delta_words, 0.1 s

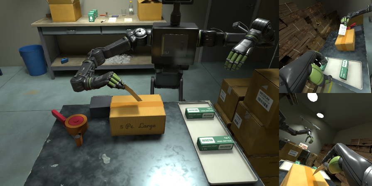R -78 459 807, 87 50 -3, 48 -86 -19, 0, tips 9 42 122, 18 46 124, 6 45 62, -10 43 56, -22 42 51. L 442 382 867, -21 98 1, 70 14 70, 44, tips 15 -17 124, 21 -76 125, 4 -76 125, -13 -77 121, -28 -79 109. Base. Camera 680, 0 53 85, 100 0 0

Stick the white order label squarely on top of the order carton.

R right 9 down 1 near 10 ccw 5 tipright 1t508511497i502489495m500500500r500500500l501499500 L right 0 open 1t500500500i500500500m500500500l500500500 B500500500
